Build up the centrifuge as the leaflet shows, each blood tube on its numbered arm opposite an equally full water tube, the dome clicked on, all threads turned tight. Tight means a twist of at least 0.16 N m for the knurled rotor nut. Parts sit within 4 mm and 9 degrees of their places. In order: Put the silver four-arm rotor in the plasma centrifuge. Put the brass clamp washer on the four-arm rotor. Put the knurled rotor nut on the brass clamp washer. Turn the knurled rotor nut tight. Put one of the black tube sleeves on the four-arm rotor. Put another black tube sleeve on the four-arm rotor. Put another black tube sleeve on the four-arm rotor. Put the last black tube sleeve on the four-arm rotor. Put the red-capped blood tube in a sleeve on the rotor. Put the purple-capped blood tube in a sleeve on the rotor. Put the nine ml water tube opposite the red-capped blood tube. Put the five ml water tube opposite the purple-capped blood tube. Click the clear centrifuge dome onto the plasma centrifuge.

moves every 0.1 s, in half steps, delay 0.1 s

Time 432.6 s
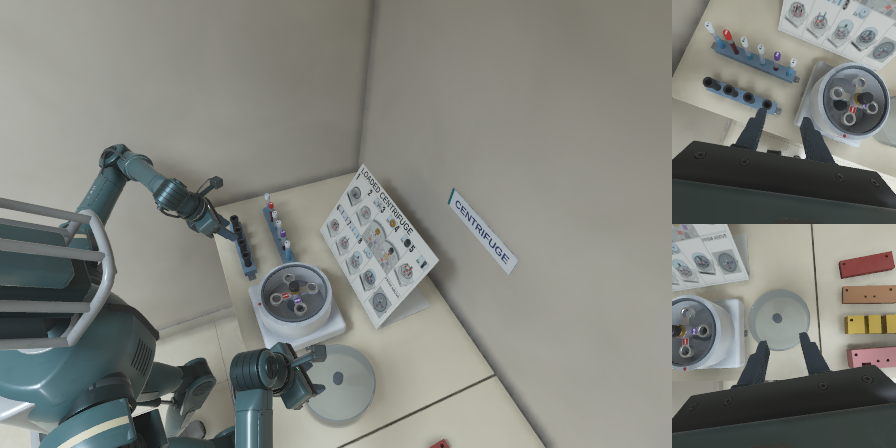C548 R490702322543586526552500414043e470674235 L430701420543587526552500415048e354673456

B491499500
hold
hold
hold
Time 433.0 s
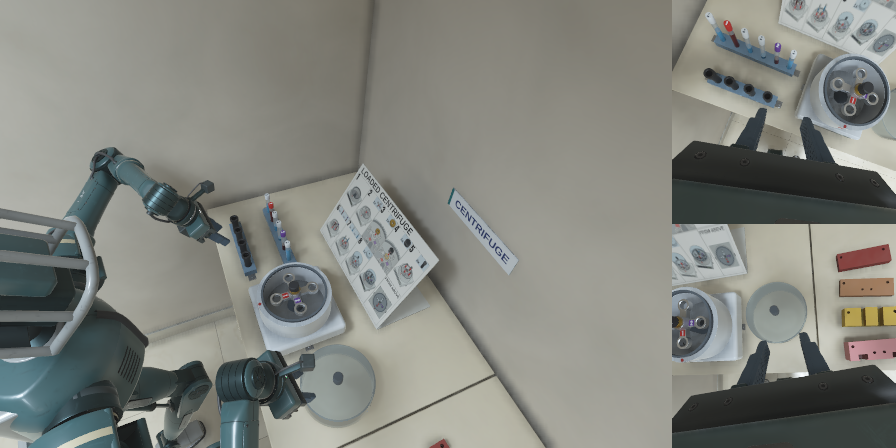C548 R489702321543587526552500414043e469674234 L429702420543587525552500415048e352673455

hold
hold
L502502501500500500491
L503510507
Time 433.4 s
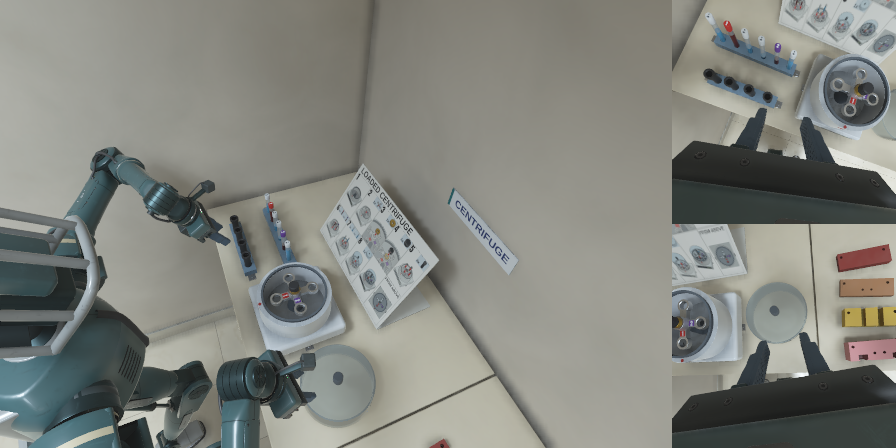C548 R489702321543587526552500414043e469674234 L429702419543587526552500415046e352673455

L507520512
L510538524500498500500
L517556533
L520572542500498500500
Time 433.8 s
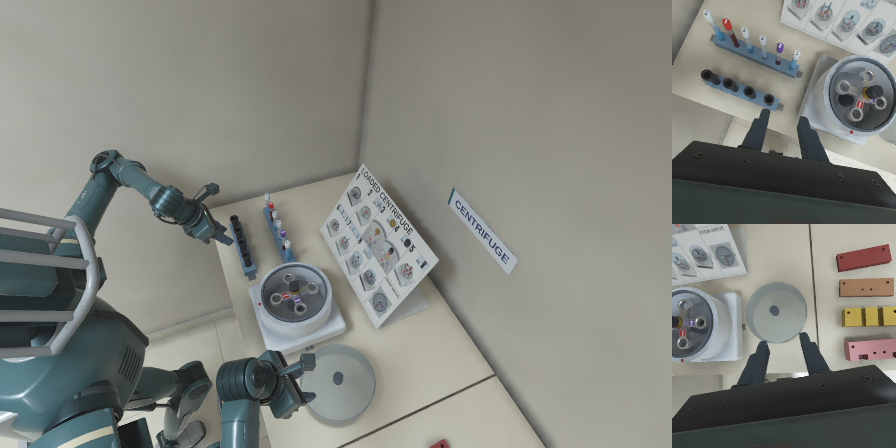C548 R489702321543587526552500414043e469674234 L431710424542587526553500415039e350677455

L524578547
L524580547501498498500
L523576542501498498500
L517564533
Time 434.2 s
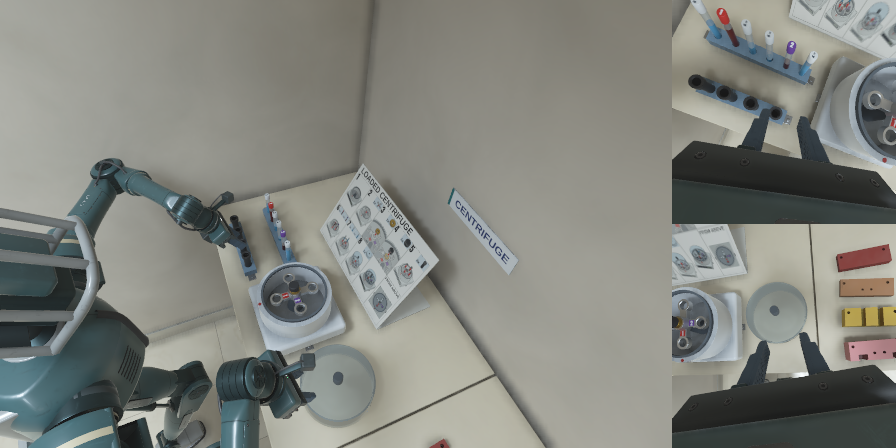C548 R489702321543587526552500414043e469674234 L436726434542587526554500416039e348685456

L512550522502498501500
L507532512e499506502
L502518504e503498499
hold
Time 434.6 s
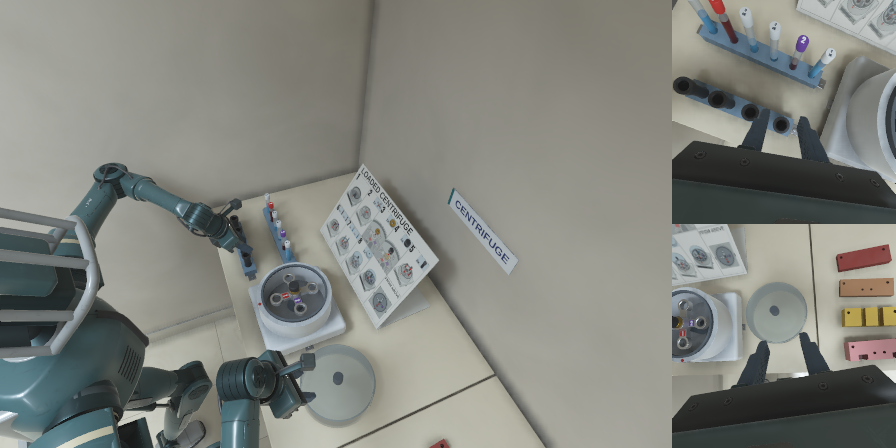C548 R489702321543587526552500414043e469674234 L438734437541587527554501416039e348687455

L500502500
hold
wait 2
L498510499
L498522496
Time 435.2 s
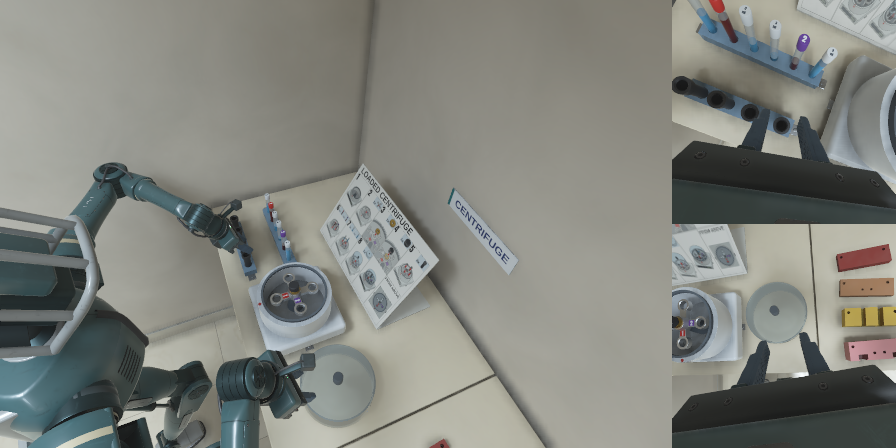C548 R489702321543587526552500414043e469674234 L438735437542587527554500416039e348687455

L496536495
L496542492
L496534495
L498522499
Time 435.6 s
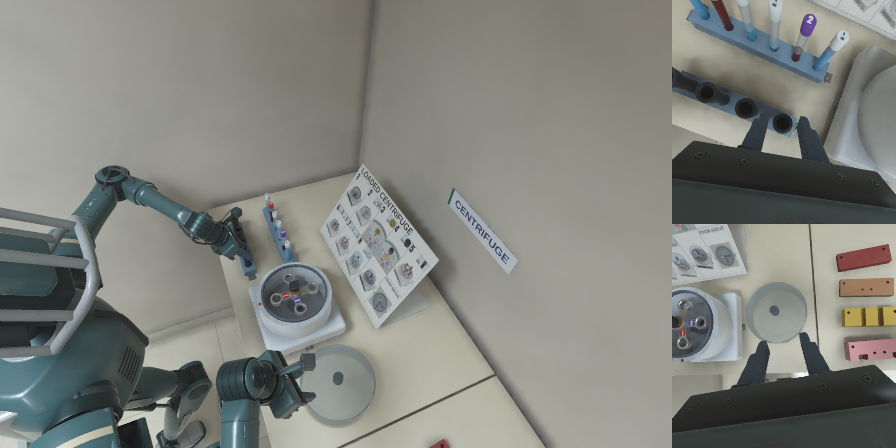C548 R489702321543587526552500414043e469674234 L437743436541587527554500416039e348690455

L500510500
hold
hold
L500500500500500500461
hold
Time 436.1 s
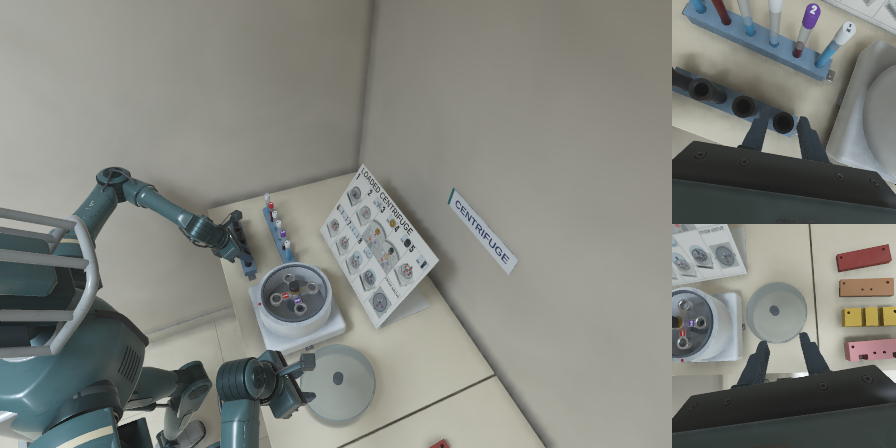C548 R489702321543587526552500414043e469674234 L437744436542587527554500416039e348690455

hold
hold
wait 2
L500498500
L500490500
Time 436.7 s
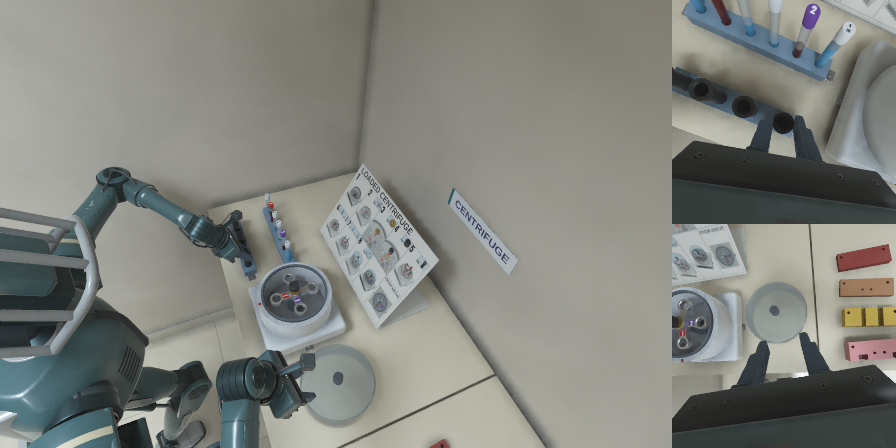C548 R489702321543587526552500414043e469674234 L437744436542587527554500416027e348690455

L500480500
L503460499
L505442496
L513424492500502500500
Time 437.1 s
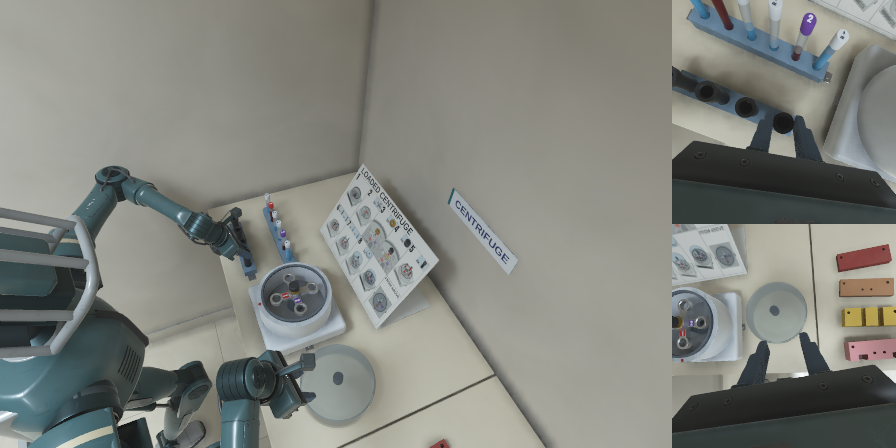C548 R489702321543587526552500414043e469674234 L437738436542587528554500416027e348688455

L521412487500504500500
L528408480500504500500e538462501
L534406477500504500500e545458497
L538404475500506500500e553460492
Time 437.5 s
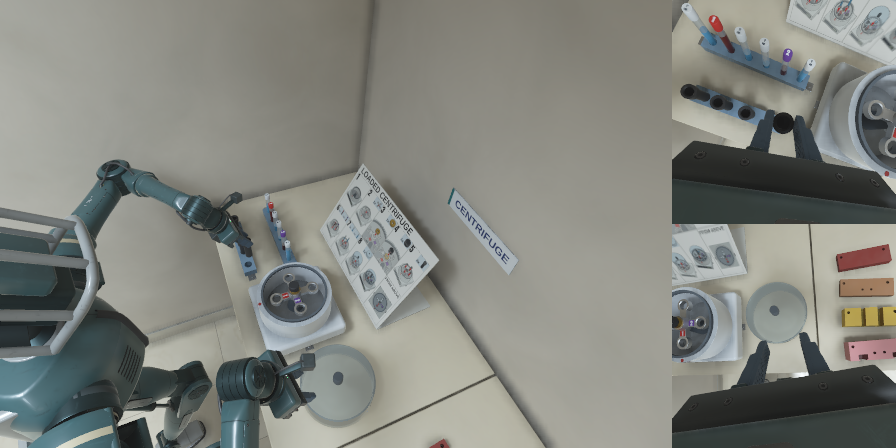C548 R489702321543587526552500414043e469674234 L442719432542587526552500415027e356680455

L539404474500506500500e556460489
L542410470500506500500e555458486
L546420468500508500500
L553438464500508500500
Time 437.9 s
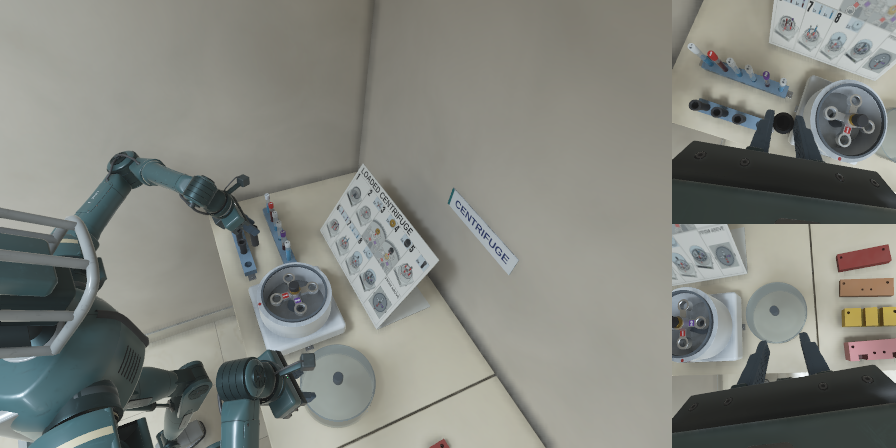C548 R489702321543587526552500414043e469675234 L451700426543587524548500412027e368672452

L561458459501510498500
L569478455501510498500
L575494449499512497500
L575510449498512499500
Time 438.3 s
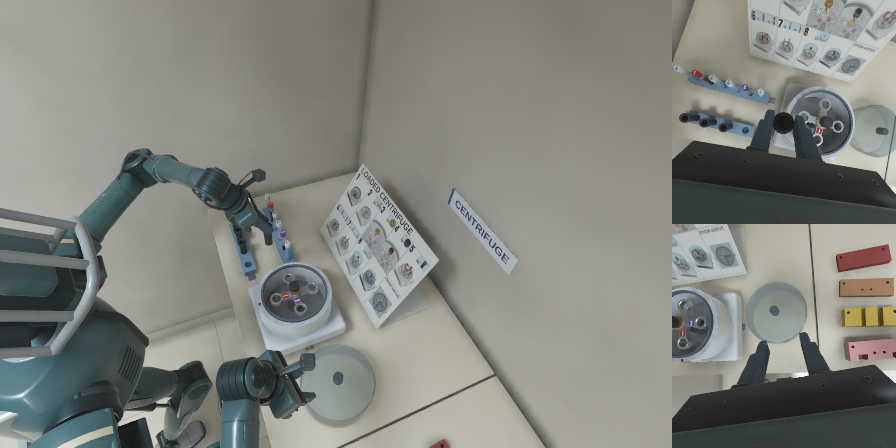C548 R489702321543587526552500414043e469674234 L464692417545587521542501409027e383668445

L573520453500510500500
L569532455501510498500
L563544456501510498500
L557552461500508500500
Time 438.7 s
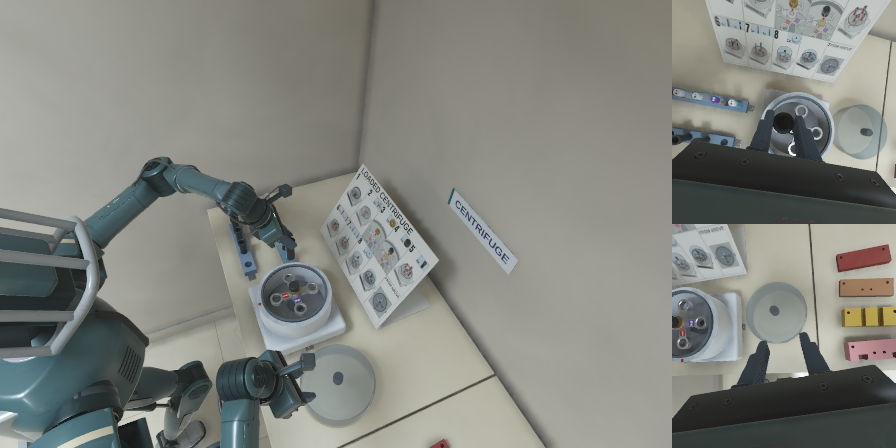C548 R489702321543587526552500414043e469674234 L480697407547587518534501406027e396670437

L549552466498508499500
L538546472
L527538482501504498500
L514524490500504500500
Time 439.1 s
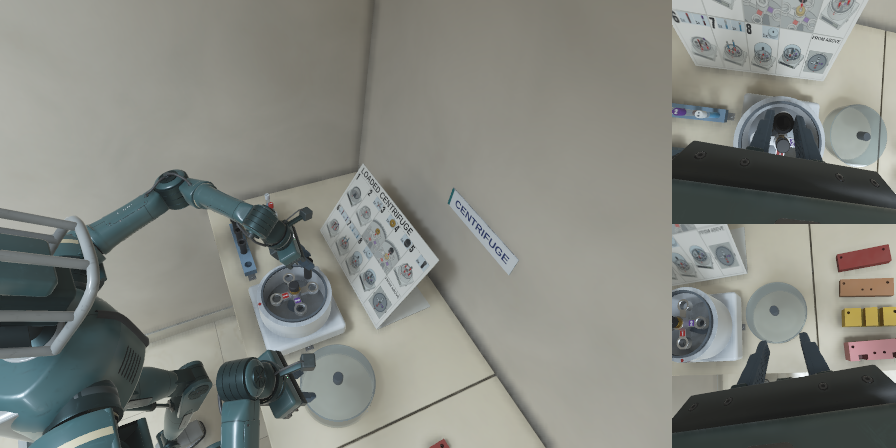C548 R489702321543587526552500414043e469674234 L489707400548587515530500405027e402675432

L504514498500502500500
L500506500
hold
hold
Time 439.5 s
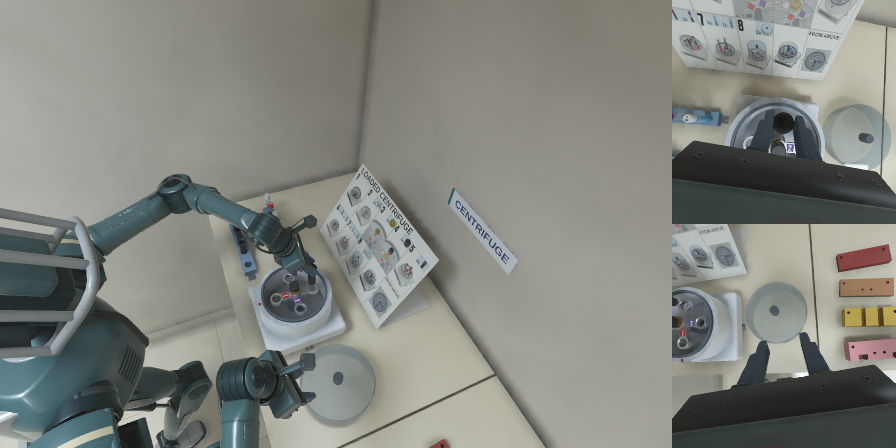C548 R489702321543587526552500414043e469675234 L491710399548587515529500404027e402676432

L500500500
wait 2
L501502498
L502506497
L502510497
L501510498
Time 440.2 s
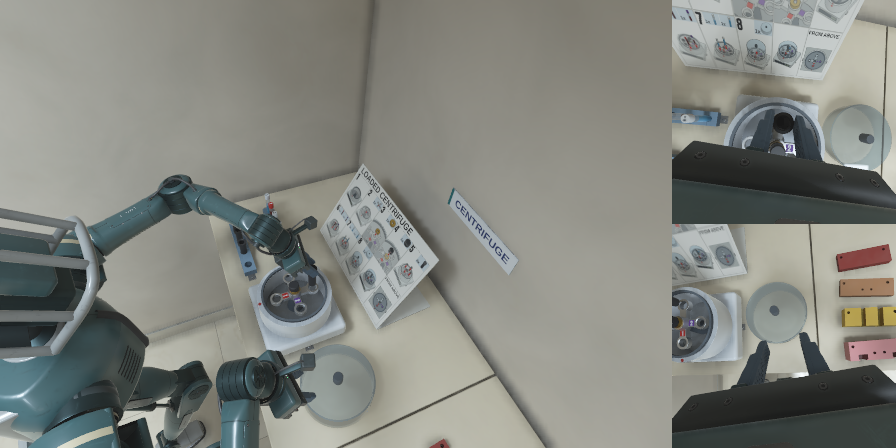C548 R489702321543587526552500414043e469675234 L491711399548587515529500404027e403676432

L501510498
L500512500
L500512500
L500512500
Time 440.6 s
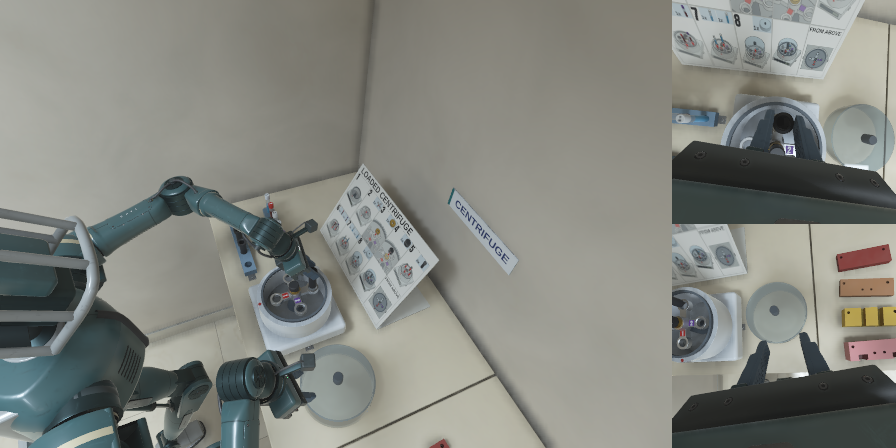C548 R489702321543587526552500414043e469675234 L491714399548587514529500404027e403678432

L500512500
L500512500
L499510502
hold
